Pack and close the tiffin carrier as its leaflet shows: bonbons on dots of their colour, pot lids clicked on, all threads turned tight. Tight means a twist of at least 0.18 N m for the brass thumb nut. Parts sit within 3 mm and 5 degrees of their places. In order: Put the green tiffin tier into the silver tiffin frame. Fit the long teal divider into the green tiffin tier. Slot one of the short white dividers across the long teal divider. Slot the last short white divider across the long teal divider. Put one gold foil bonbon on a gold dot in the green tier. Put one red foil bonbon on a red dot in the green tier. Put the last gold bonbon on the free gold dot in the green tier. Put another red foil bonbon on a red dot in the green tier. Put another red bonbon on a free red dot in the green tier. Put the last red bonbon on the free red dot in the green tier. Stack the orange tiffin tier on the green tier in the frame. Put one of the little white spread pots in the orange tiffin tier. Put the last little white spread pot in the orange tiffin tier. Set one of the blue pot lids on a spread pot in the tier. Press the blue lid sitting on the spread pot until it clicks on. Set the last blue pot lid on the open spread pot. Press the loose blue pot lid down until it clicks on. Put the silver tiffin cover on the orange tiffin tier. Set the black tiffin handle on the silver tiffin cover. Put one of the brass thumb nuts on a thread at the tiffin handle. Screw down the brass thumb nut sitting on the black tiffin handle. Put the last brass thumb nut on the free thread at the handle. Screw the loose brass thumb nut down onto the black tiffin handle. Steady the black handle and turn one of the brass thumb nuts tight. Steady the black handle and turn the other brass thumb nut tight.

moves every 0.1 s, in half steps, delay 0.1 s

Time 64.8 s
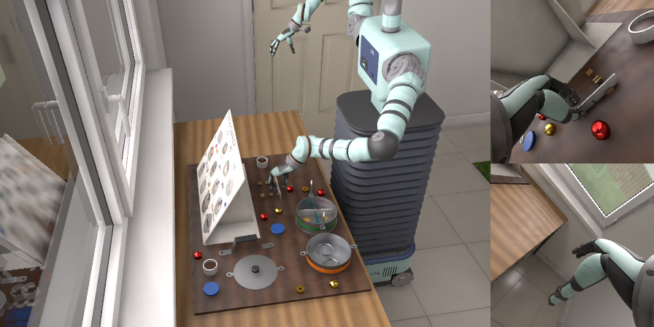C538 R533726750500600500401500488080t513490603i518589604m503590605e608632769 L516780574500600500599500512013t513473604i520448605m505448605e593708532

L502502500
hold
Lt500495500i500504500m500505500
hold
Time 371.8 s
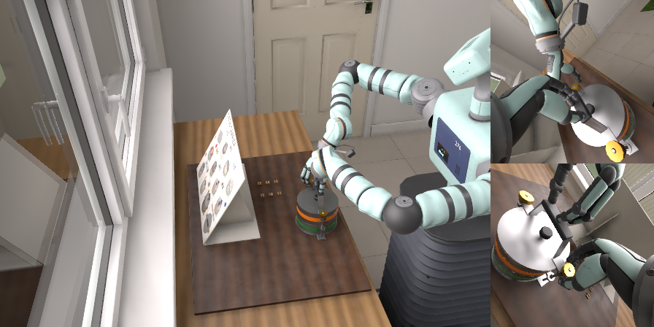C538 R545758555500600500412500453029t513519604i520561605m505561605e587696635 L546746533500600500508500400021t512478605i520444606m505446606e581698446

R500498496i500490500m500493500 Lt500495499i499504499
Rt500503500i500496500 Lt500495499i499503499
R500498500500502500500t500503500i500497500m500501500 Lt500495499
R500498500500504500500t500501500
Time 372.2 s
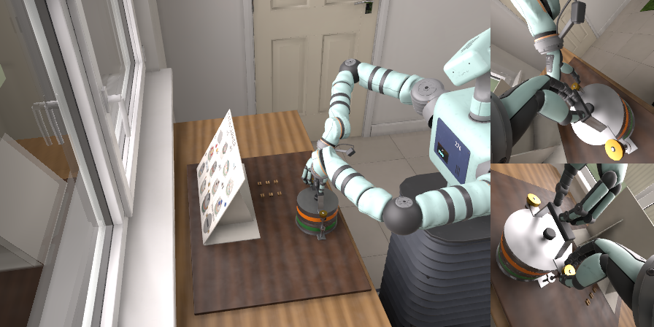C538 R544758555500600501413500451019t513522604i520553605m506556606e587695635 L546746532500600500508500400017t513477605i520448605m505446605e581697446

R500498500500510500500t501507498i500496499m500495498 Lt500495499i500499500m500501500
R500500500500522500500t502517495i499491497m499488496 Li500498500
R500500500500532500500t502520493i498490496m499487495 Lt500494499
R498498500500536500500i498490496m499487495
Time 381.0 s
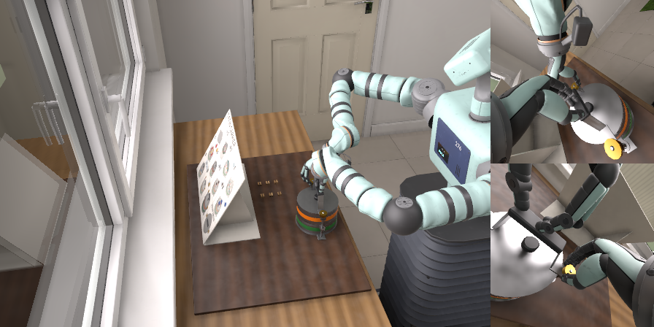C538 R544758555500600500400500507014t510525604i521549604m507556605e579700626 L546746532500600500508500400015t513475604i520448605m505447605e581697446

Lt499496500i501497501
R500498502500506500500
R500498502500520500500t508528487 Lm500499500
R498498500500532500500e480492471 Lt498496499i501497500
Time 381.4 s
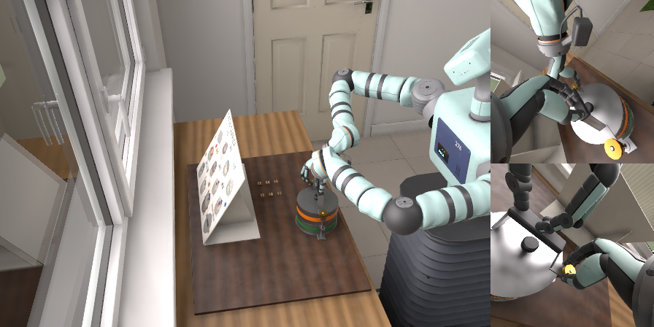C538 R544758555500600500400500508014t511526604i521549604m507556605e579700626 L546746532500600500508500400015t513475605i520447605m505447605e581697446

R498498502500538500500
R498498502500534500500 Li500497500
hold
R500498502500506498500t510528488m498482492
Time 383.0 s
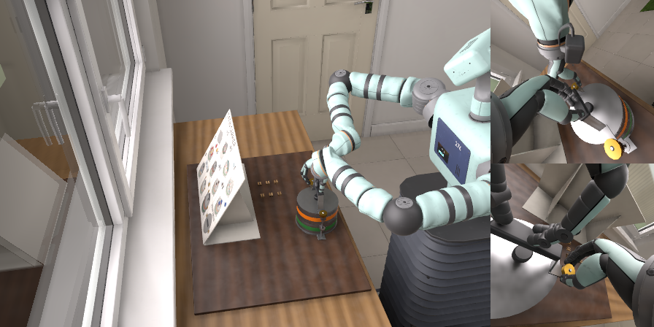C538 R544758555500600500404500529020t512523604i521553605m508559606e576699621 L546746532500600500508500400016t513475605i520446605m505446605e581697446

R500500502500434500500i499508500m498502499
R500498502500424500500t501498500i499504500m498499499
R500498502498424500500m499498500
R500498500498436500500
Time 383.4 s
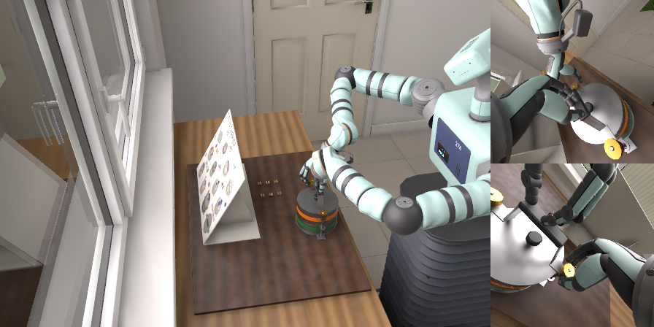C538 R544758555500600501403500477031t512518604i520561605m506562605e585699633 L546746532500600500508500400016t513475605i520446605m505447605e581697446

R500498496498454500500t500502500i500499500
R500498496498476500500t500508500i500493500m500494500 Lt498497499
R500500500t500510500i500490500m500495500 Li501498501
R500500500500500498500t500504500i500496500m500495500
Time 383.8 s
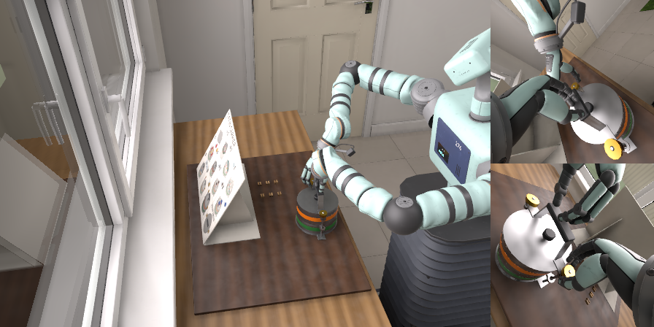C538 R544758555499600500413499451027t513520604i520559605m506560605e588697635 L546746532500600499508499400016t513475605i520446605m505447605e581697446

Rt500498500i500496500m499500500 Lm501498500
R500500500500504500500t501508497i499498499m499495498
R500500500500506500500t502521493i498492497m499490496
R500498500500516500500t503530487i498488495m499485493 Lt498498500
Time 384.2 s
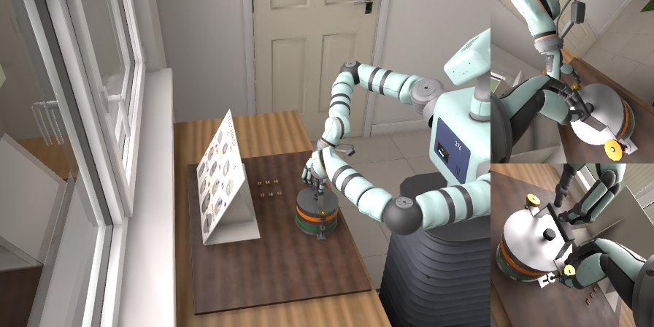C538 R545758555500600500412500452019t513523604i520553605m505557605e588697635 L546746532500600500508500400015t512474604i520447605m506446605e581698446

R498498500500530500500t503528488 Li500496501
R496498500500536500500e483504481 Lt499499500
R496496500500538500500m500484494 Lm499500501
R496498502502538500500i498491497m500483493
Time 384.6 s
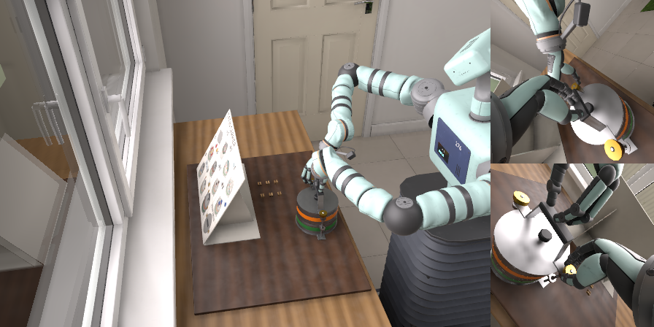C538 R545758554500600500405500469013t513527603i520549603m505556605e585699633 L546746532500600500508500400015t512474604i520447605m506445605e581698446

R496498504502538500500t499522490m500482492
R496498506500538500500 Lt500501500
R496498506500538500500t499523490i499494498m498480492
R497498508502524500500 Li501497500m500501500
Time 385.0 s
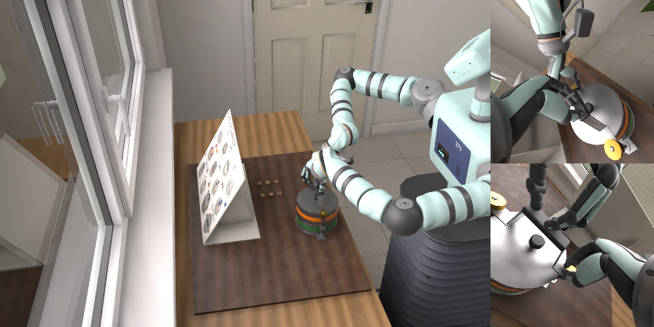C538 R544758554500600500400500496008t515530603i519545603m507556605e581700628 L546746532500600501508501400015t512473604i520446605m505446605e581698446

R499500508502510500500t500522489i499493497m497483493 Lt500501500
Rt498515493i499496499m498484494
Rt497511496i499497500m498487495 Lt500503501
Rt497509497i499498500m498488496
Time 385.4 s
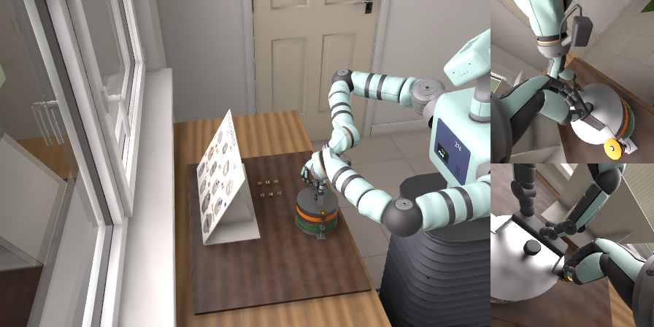C538 R544758553500600500400500507000t518537601i519543602m507555606e579700625 L546746532500600501508501400015t512473604i520446605m505446605e581698446

R501500510t496503499i500501500m498491496
Rt495491502i501509501m499499498 Lt500503502
Rt495482503i501515502m499505499 Lt500504502m500500501
Rt494480502i501514501m499506499 Li500498502
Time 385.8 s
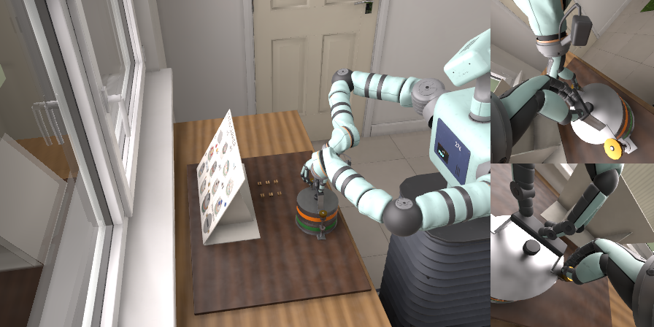C538 R544758554500600500400500507006t518534602i519549604m506556606e579700625 L546746532500600500508500400015t512473604i520445605m505446605e581698446

Rt493481501m499506499 Lt500505501i500499501
Rm500503500 Li500499501
Rt499498500m500501500 Lt501504501
R500498498500502500500t501503500m500499500
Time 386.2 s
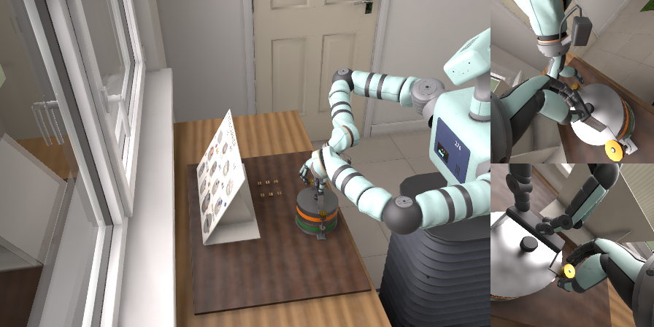C538 R544758555500600500400500508035t511514604i520561605m505562605e579700626 L546746533500600500508500400015t512475605i520447605m505447605e581697446

R500498502500514500500m500498500
R502500506500522500500i500499500 Lm500498501
R500500504500492500500
R500498502500450500500
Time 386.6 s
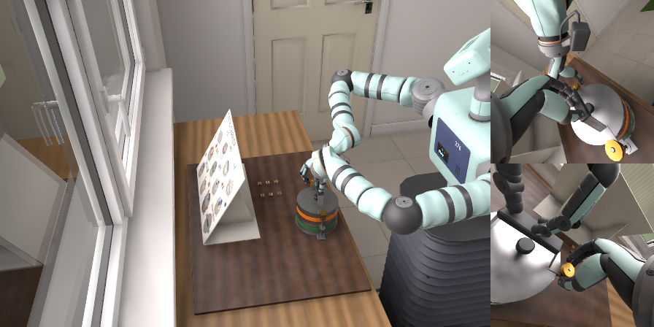C538 R544759556500600500401500512030t513518604i520561605m505561605e579700626 L546746532500600500508500400015t512475605i520447606m505447605e581697446

R500498502500426500500 Lm500498500
R500498500500422500500e537482545
R500498498500436500500 Lt502504500
R502496494498454500500t500501500i500499500m500498500 Li500497500
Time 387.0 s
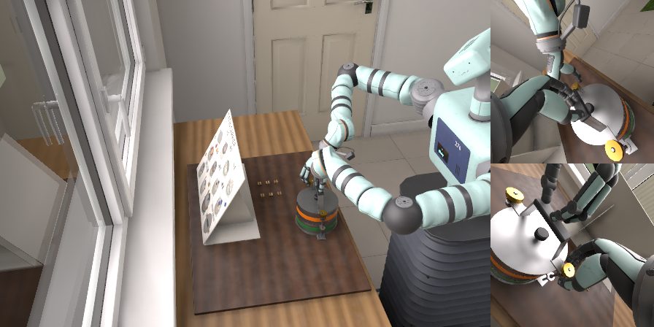C538 R544758556500600501406500465030t513518604i520560605m505560605e585698633 L546746533500600500508500400016t512475605i520447606m505446605e581698446

R502498494498476500500t500507500i500493500m500495500
Rt500510500i500491500 Lt502503501
Rt500506500i500496500m500495500 Li500496501
Rt500503500i500496500m500501500
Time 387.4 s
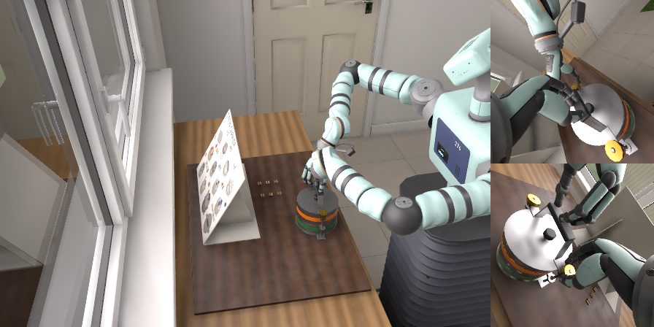C538 R545758555500600500413500451019t513523604i520554605m505557605e588697635 L546746533500600500508500400017t512475604i520447605m505446605e581698446

R500498500500502500500t501508498i499497499m500495498
R500498500500506500500t502519493i499492497m500490496
R500498498500518500500t503528488i498487495m499484494 Lm501500501
R500498498500530500500t502521492i499491497m499488495 Lt503503502
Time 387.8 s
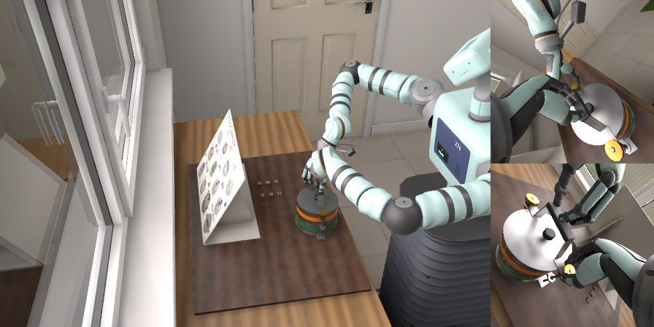C538 R545758555500600500411500454016t513526604i520552605m506557605e588697635 L546746532500600500508500400017t512475604i520446605m505445605e581698446

R498498498502536500500t502517494i499493498m499489496
R498498498502538500500t504520492i498493497m499487495 Lm500500501
R498498500500538500500t506524490i498492497m499486494 Lt502504501
R498498502500538500500t508527488i498491497m499484493 Li500499501m500501500
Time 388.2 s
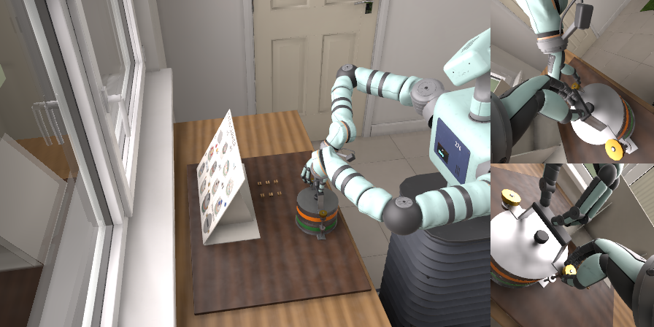C538 R545758555500600500402500480015t509525604i520549604m505557605e584699632 L546746532500600500508500400017t513474605i520444606m506445606e581698446

R496498504500538500500
R496498506502536500500t501523490i499491497m499480492 Lt502505501i500500501m499501500
R498498506502524500500 Li500501500m499501500
hold
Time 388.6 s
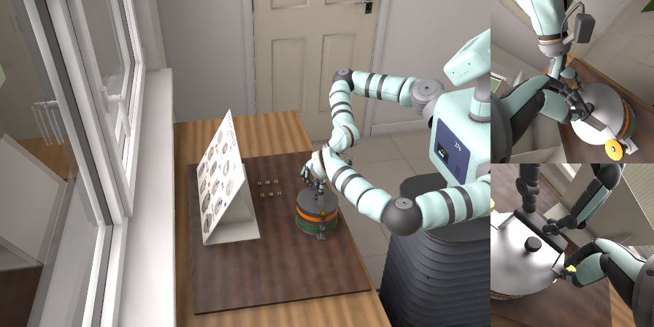C538 R544758554500600500400500505009t516530603i520546603m506557605e580701626 L546746532500600501508501400016t513474605i520445606m506446606e581698446

Rt500525489m498479491 Lt502505501
Rt498518491i498493497m498483493 Lt502506501i500502500
Rt496512494i498495498m498485494
Rt495505498i499499500m498490496
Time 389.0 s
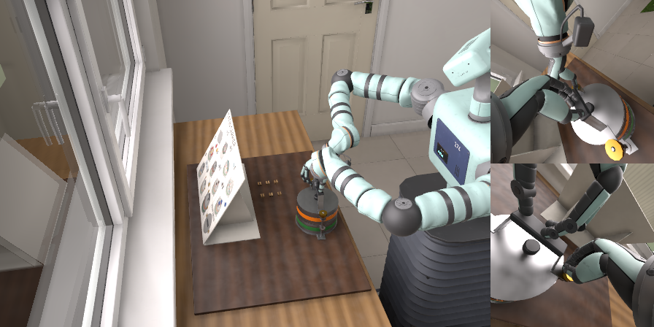C538 R544758554500600500400500507000t520540600i519544603m506555606e579701625 L546746532500600501508501400016t513474605i520445606m505447606e581698446

Rt494490503i501509502m499499498 Lt501506501i500502499
Rt493479504i501516502m500506499 Li500502499
Rt492476505i501517502m500507500 Li500503499
Rt491475504m500506500 Lm500499500
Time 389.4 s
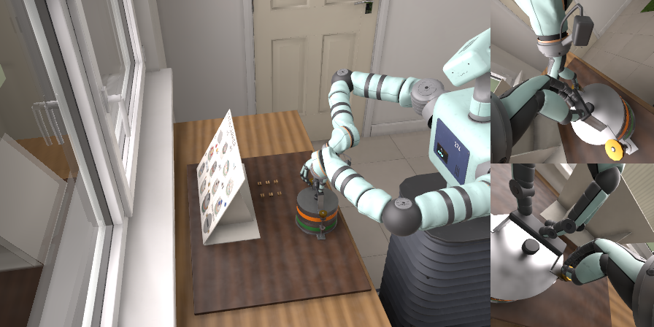C538 R544758554500600500400500507019t518527603i520557605m505560605e579700626 L546746532500600500508500400015t513475604i520447605m505447605e581698446

Rt492482501i500505500
Rt498495500i500501500m500501500
Rt501502500 Lm501499500
Rt502505500m500499500 Li500499500m501499500
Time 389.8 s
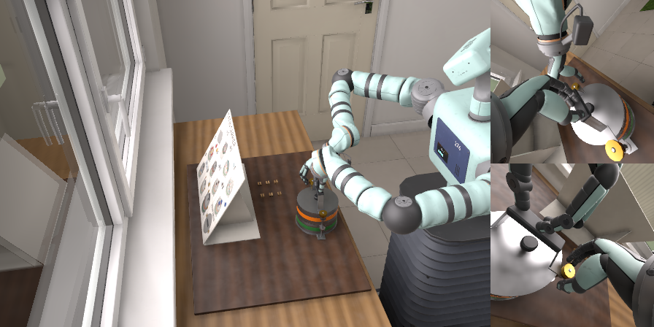C538 R544758555500600500400500507036t511513605i520562605m505563605e579701626 L546746533500600499508499400016t513475604i520448605m505447605e581697446

R500498498500502500500t501505500i500499500m500498500
R500498502500514500500t501508499i500496499m500496499 Lm500499500
R500498506500524500500t500502500i500499500m500499500
R500498504500492500500 Li499499501m500499501
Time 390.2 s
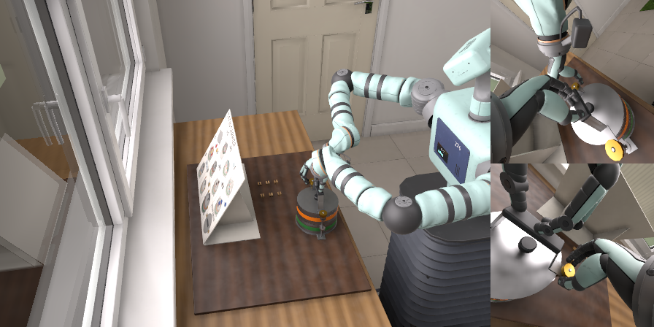C538 R544758556500600500401500514028t513519604i520560605m505560605e579701625 L546746533500600499508499400016t513475604i520447605m506446605e581697446

R500498498500448500500e529496540
R500498500500426500500
R500498500500424500500 Li500498501
R502498496498436500500
